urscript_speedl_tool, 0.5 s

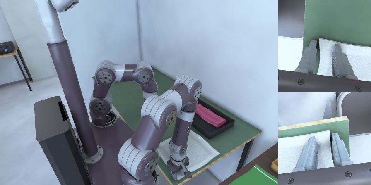R 135 833 543, 4 100 4, -88 6 -48, 30. L 28 833 729, 8 100 1, 87 -7 48, 32. Base. Camera 1629, -4 52 85, 100 7 0

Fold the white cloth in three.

speedl(in_tool([-0.001, 0.000, 0.006, 0.00, 0.00, 0.00]), a=5) # right
rq_move(173) # right
speedl(in_tool([0.001, -0.001, 0.007, 0.00, 0.00, 0.00]), a=5) # left
rq_move(168) # left
set_base([0.000, 0.000, 0.000])
